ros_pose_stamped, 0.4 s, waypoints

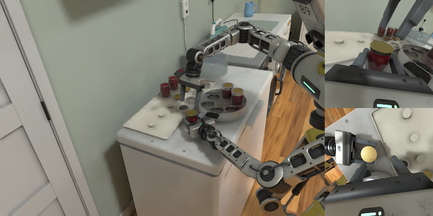R 476 -296 967, 19 19 -96, 70 -71 0, 73. L 478 -261 897, 37 -92 -9, -93 -37 0, 59. Base. Camera 566 759 1619, 3 -84 -54, -99 3 -10
right_pose: {position: {x: 0.4762, y: -0.2961, z: 0.9671}, orientation: {x: -0.917, y: -0.376, z: -0.124, w: 0.051}}
right_gripper: {position: 0.0727}
left_pose: {position: {x: 0.4775, y: -0.2612, z: 0.8973}, orientation: {x: 0.611, y: -0.415, z: 0.559, w: 0.377}}
left_gripper: {position: 0.0592}
base: {forward: 0.0000, left: 0.0000, turn_left: 0.000}

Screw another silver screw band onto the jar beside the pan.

right_pose: {position: {x: 0.4897, y: -0.3635, z: 0.9334}, orientation: {x: -0.704, y: -0.708, z: -0.037, w: 0.034}}
left_pose: {position: {x: 0.4773, y: -0.2613, z: 0.8976}, orientation: {x: 0.610, y: -0.415, z: 0.559, w: 0.378}}
left_gripper: {position: 0.0476}
